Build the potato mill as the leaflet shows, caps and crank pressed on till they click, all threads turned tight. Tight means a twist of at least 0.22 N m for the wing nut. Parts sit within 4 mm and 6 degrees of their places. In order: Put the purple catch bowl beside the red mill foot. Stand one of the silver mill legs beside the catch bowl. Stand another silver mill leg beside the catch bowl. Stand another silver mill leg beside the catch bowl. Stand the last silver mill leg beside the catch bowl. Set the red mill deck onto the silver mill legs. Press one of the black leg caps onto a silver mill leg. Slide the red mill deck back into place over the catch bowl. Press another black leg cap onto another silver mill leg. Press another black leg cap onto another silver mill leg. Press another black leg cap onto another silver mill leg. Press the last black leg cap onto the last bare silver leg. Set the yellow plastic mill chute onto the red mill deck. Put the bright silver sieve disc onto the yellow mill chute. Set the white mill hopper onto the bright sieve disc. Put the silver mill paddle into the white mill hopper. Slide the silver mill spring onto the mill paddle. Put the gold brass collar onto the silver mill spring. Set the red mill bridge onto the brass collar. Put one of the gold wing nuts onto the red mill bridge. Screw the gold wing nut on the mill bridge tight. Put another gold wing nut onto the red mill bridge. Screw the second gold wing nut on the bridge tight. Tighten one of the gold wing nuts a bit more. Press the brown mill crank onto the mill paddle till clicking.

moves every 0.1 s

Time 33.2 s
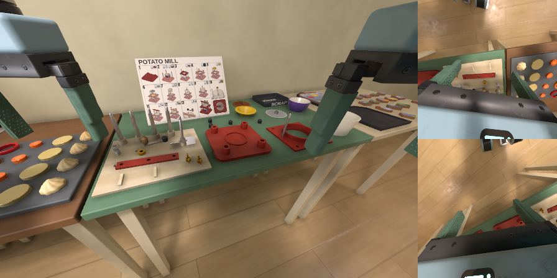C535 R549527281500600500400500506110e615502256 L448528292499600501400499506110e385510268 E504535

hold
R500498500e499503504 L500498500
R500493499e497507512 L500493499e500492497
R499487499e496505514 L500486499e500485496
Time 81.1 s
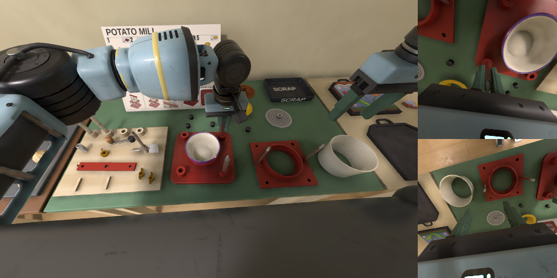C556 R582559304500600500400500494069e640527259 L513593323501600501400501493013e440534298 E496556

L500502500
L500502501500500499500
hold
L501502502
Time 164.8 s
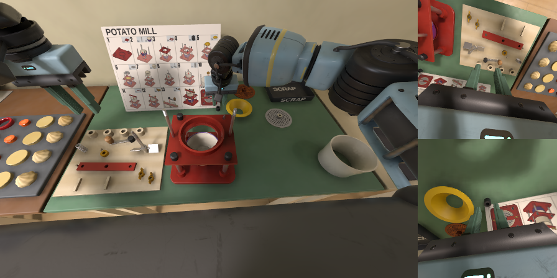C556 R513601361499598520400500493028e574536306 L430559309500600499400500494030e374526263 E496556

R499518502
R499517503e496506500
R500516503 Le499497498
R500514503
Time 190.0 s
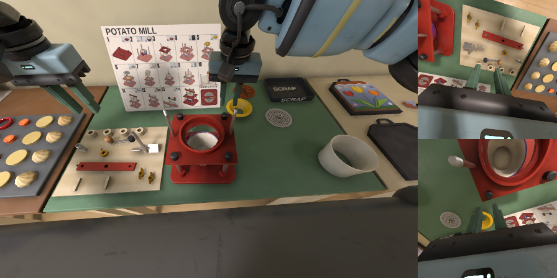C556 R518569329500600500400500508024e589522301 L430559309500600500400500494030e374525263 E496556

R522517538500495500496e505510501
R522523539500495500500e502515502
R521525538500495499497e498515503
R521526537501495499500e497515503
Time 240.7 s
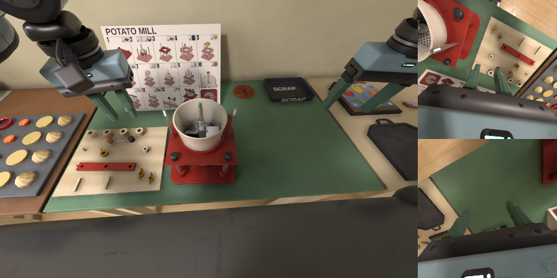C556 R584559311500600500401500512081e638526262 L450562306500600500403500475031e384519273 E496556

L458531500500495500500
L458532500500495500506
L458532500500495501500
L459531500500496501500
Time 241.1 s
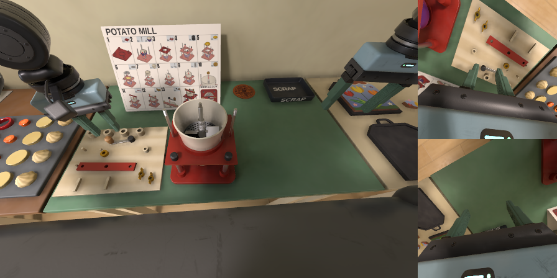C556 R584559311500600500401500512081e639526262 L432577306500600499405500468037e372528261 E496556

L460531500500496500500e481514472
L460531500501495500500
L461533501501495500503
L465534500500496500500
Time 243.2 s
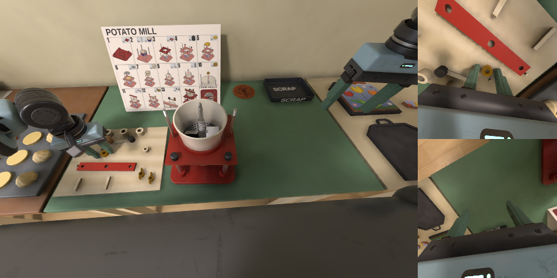C556 R584559311500600500401500512081e638526262 L410609307500600500408500460026e363541247 E496556

hold
hold
hold
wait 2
L501487500
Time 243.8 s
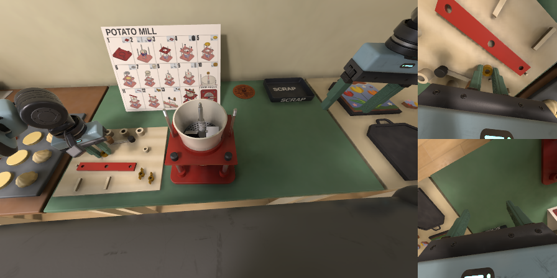C556 R584559311500600500401500512081e638526262 L410609307500600500408500460021e363541247 E496556

L503472500
L511460500500501500500
L519455500499502500500
L529458501499503500500
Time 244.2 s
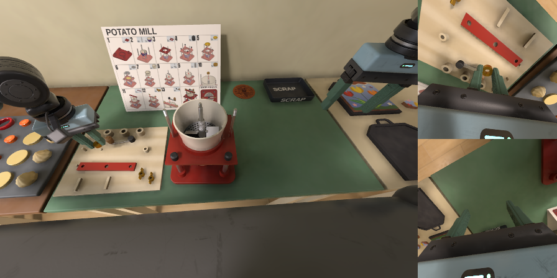C556 R584559311500600500401500512081e638526262 L416591307500600500408500462021e364537249 E496556

L537463501500505500500e513482525
L542467501500505500500
L543468501499505500500
L543469501499505499500
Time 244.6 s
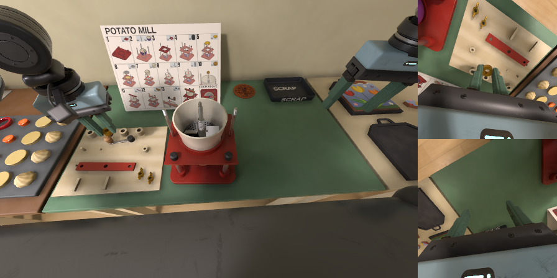C556 R584558311500600500401500512081e638526262 L434575307500600500405500469021e372528260 E496556

L543470501500505499500
L544470501500505500500e528480528
L543470501500505500500e531477526
L544469501500505500500
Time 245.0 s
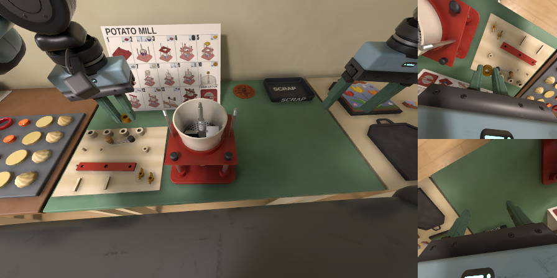C556 R584559311500600500401500512081e638526262 L454562308500600500403500476021e384520273 E496556

L544469500500505500500
L543469501500505500500
L543469501500505499500
L544470501500505499500e540478514
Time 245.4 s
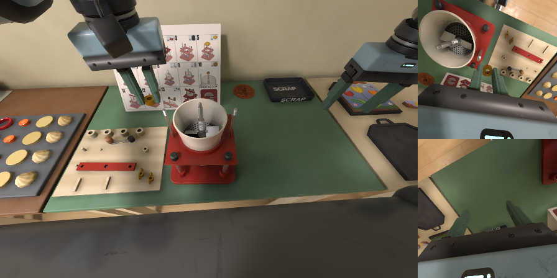C556 R584559311500600500401500512081e638526262 L473549308500600500401500484021e400511282 E496556

L544471501500505500500e542477511
L544472501500506500500
L543477501501506500500
L535495501501504500500
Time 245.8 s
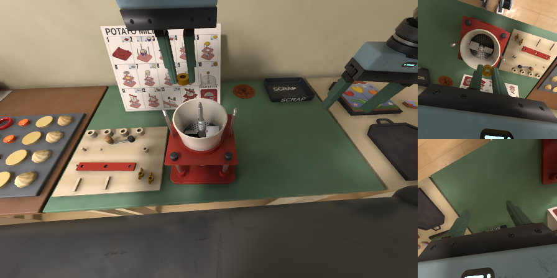C556 R584559311500600500401500512081e638526262 L492538309500600500400500492021e419503286 E496556

L525514500500502499500
L512521501500501499500
L503519501
L500511500
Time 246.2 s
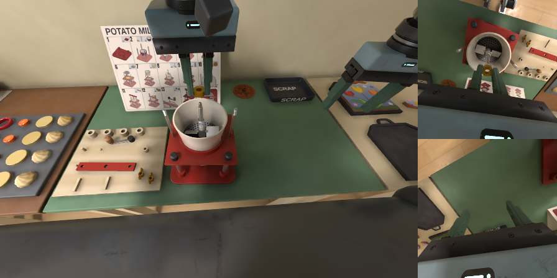C556 R584559311500600500401500512081e638526262 L497546309500600500400500493021e424506289 E496556

L500503499
hold
L500500500
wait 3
L500500499
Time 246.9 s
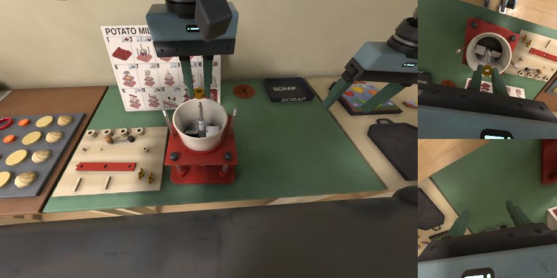C556 R584559311500600500401500512081e638526262 L497546309500600500400500493021e424506289 E496556

L500501498
L500502496
L500503496
L500503497
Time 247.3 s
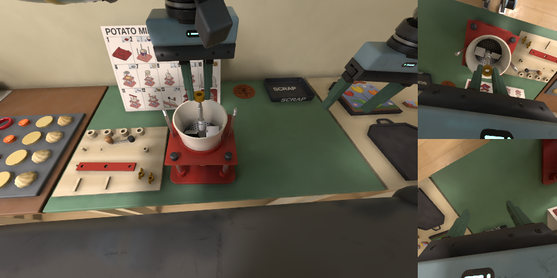C556 R584559311500600500401500512081e638526262 L497547307500600500400500493021e423507289 E496556

L500504497
L500504497
L500504499
L500504500
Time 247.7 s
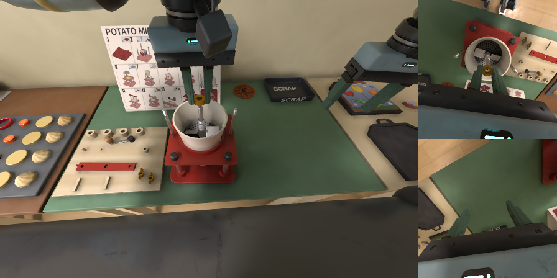C556 R584559311500600500401500512081e638526262 L497549306500600500400500493021e423507290 E496556

L500505500
L500505500
L500505500e500499500
L500505500
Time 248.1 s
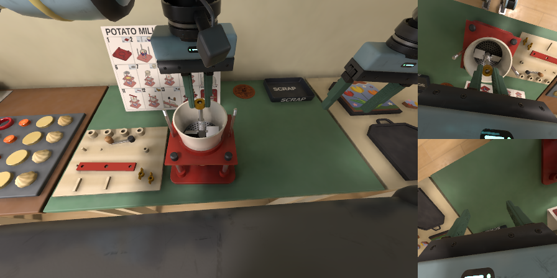C556 R584559311500600500401500512081e638526262 L497551307500600500400500493021e423508290 E496556

L500505500
L500506501
L500504501
L500503500
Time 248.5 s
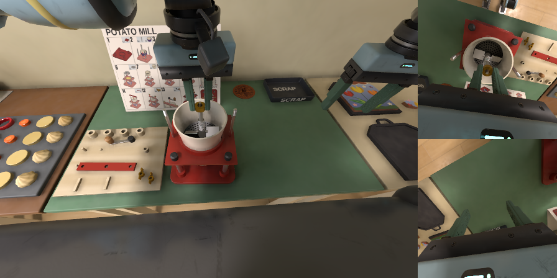C556 R584559311500600500401500512081e638526262 L497554307500600500400500493021e422509290 E496556

hold
hold
hold
L500509500
L500517500
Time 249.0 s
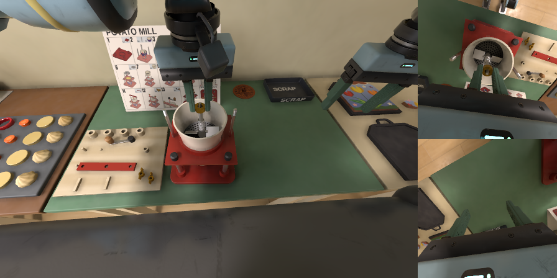C556 R584559311500600500401500512081e638526262 L497555307500600500400500493021e422510291 E496556

L500520500
L500517500
L500510500
L500503500
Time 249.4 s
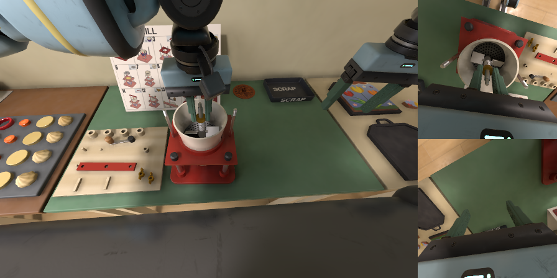C556 R584559311500600500401500512081e638526262 L497562307500600500400500493021e422514292 E496556

hold
hold
L500500500500500500515
hold
hold
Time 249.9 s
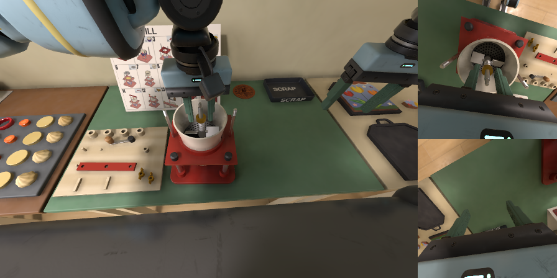C556 R584559311500600500401500512081e638526262 L497562307500600500400500493036e422514292 E496556

hold
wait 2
L500486500
L498472500500501500500
L492463498500505500500e497481492
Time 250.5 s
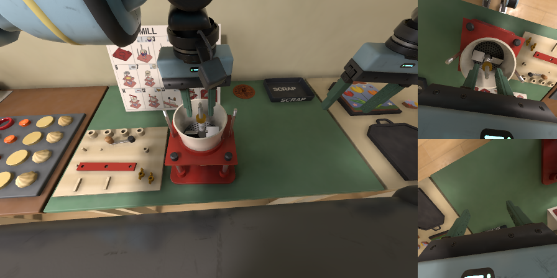C556 R584559311500600500401500512081e638526262 L497556307500600500400500494036e422511291 E496556

L482463497499510501500e489483490
L466478495500519500500e473496490
L454497494500527500503e458511490
L449510493500530500500e454519488
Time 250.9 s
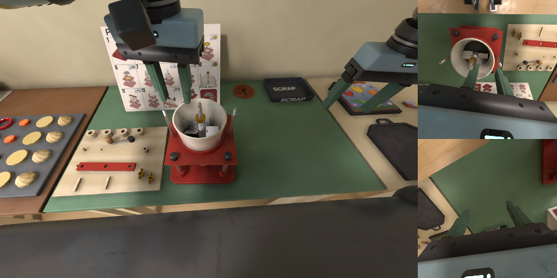C556 R584559311500600500401500512081e638526262 L483547305500600500402500522039e410509286 E496556

L450517493500530500500e455521485
L453523493500528500500
L455525493500526500500
L456528493499526500500
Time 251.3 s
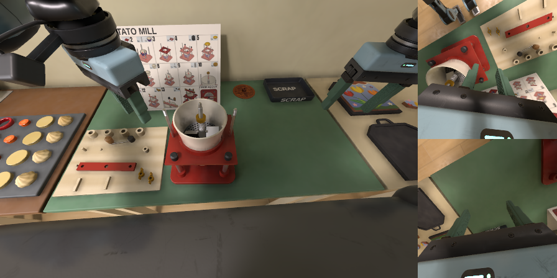C556 R584559311500600500401500512081e638526262 L462556301500600500420500560039e391520279 E496556

L456529494500527500503
L456529494500526500500
L456528494500526500500e467520466
L456528494500526500500e470516463
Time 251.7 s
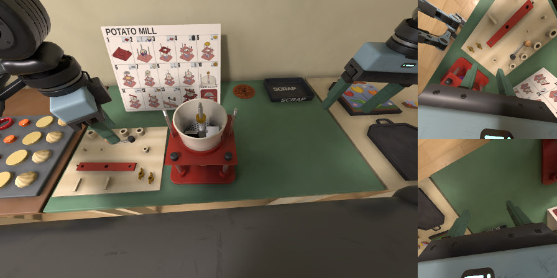C556 R584559311500600500401500512081e638526262 L442569298501600500450501587042e375531265 E496556

L457529493501526500500
L458530494501527500500
L459533494500526501500
L467538495500521500500
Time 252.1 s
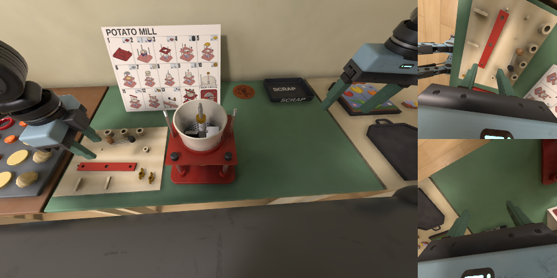C556 R584559311500600500401500512081e639526262 L423583296500600500488500599042e364539248 E496556

L476543496500514500500
L486538498500507500500
L495529500
L500516501
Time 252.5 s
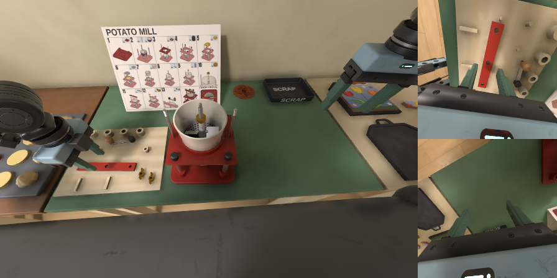C556 R584559311500600500401500512081e639526262 L416599294500600499501501600042e361544241 E496556

hold
L500500500
hold
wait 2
L500510500501500500500
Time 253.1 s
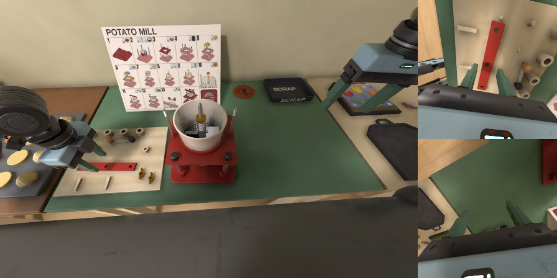C556 R584559311500600500401500512081e638526262 L416600295500600499501501600042e361544241 E496556

L500520500
L500522501
L500519501
L500511500
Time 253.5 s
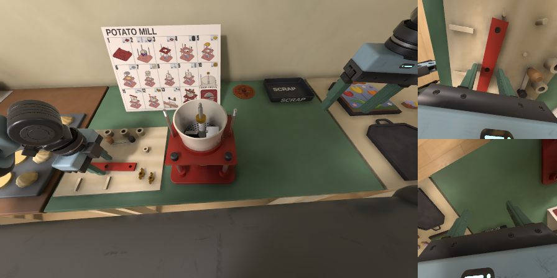C556 R584559311500600500401500512081e638526262 L416609295500600500501500600042e362547241 E496556

L500504500
hold
L500500500500500501460
L500500500500500501460
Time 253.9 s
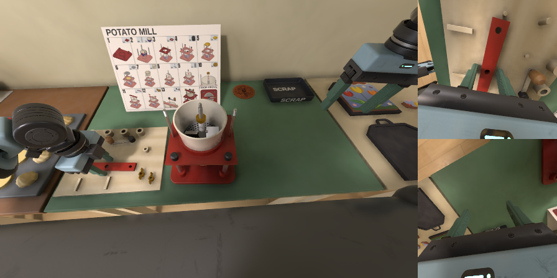C556 R584559311500600500401500512081e638526262 L416610295500600500501500600037e362547241 E496556

L500500500500500500463
hold
hold
hold
L501486500e499493500
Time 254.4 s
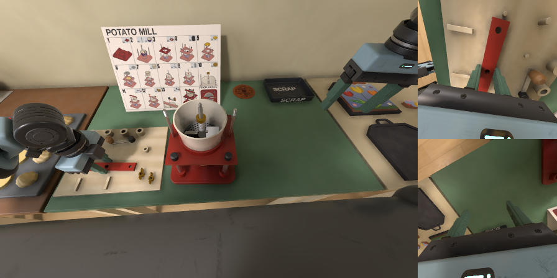C556 R584559311500600500401500512081e638526262 L416610295499600500501500600027e362547242 E496556

L503471500e498488500
L508458501e501487506
L514451503e505487515
L521450505e508485522
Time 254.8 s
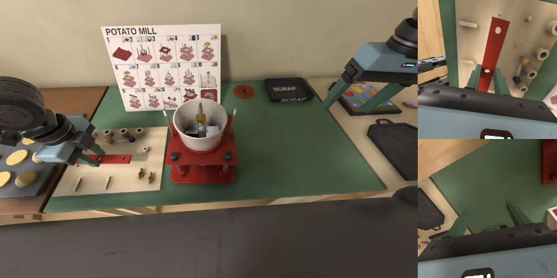C556 R584559311500600500401500512081e638526262 L420592295500600501501499600027e362541244 E496556

L527454506
L531457506
L532459506
L533458507
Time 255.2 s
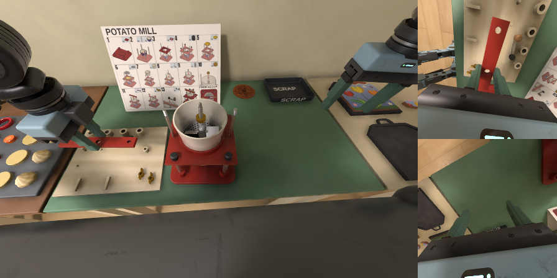C556 R584559311500600500401500512081e638526262 L433573298500600500501500600027e369535258 E496556

L534458507
Re500501500 L536459507e527469529
L537463507e530462524
L540467508e531461520
